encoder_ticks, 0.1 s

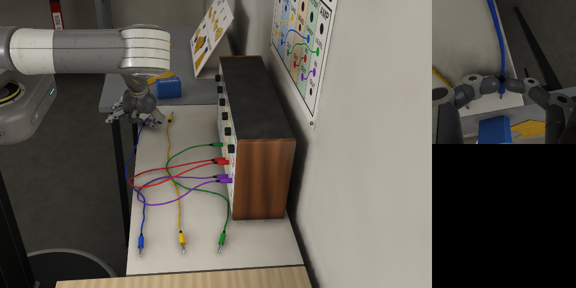R joints 15 81 60 125 -123 46 -60, 359 374 10, -1 38 -92, -97 23 11, 6, tips 0 -19 158, 30 120 161, 0 11 160, -30 120 161. Torso joints 838. Camera 563 -949 835, 3 82 -57, 100 -2 3
2217,2973,2735,3465,647,2574,1362,6,0,-19,158,30,120,161,0,11,160,-30,120,161,838

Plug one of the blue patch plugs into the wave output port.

2217,2973,2735,3466,646,2574,1362,0,0,-12,155,30,113,166,0,1,155,-30,115,165,838
